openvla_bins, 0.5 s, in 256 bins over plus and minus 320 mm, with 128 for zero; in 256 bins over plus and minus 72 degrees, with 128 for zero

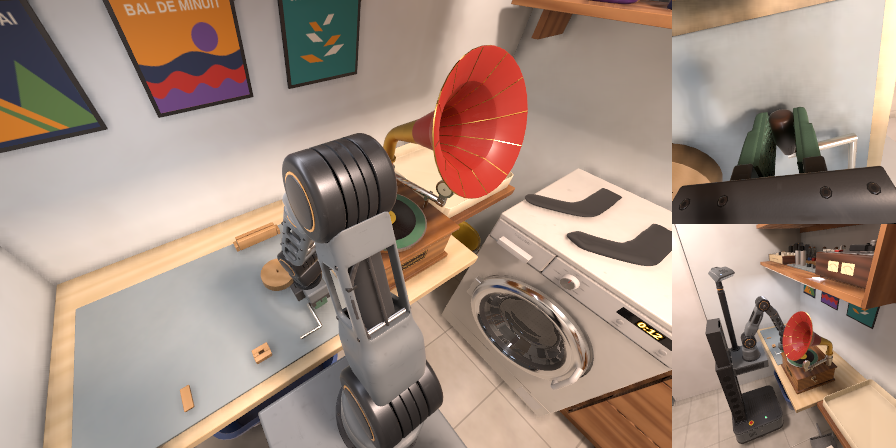R -50 199 741, 17 68 71, 53 55 -65, 21. Base. Camera 714, 0 -69 -72

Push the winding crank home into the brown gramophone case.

152 98 98 137 146 133 0 128 128 128
